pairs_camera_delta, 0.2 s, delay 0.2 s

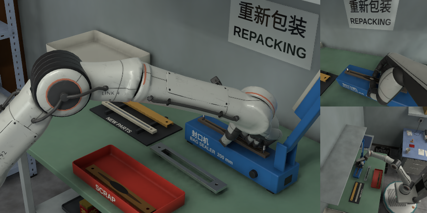R 195 85 1370, -36 53 77, 75 -32 58, 2, tips 25 48 154, 26 82 156, 9 61 97, -14 57 87, -30 56 78. Base. Camera 791, 0 -88 -48

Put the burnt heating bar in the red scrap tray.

position x=+0 y=-6 z=-3 grip=-2 thumb thumb_x=+0 thumb_y=+3 thumb_z=-1 index index_x=+0 index_y=-3 index_z=-1 middle middle_x=+0 middle_y=+0 middle_z=-3 ring ring_x=+0 ring_y=+2 ring_z=-5 little little_x=+0 little_y=+1 little_z=-3 | base forward=+0 left=+0 turn_left=+0.0
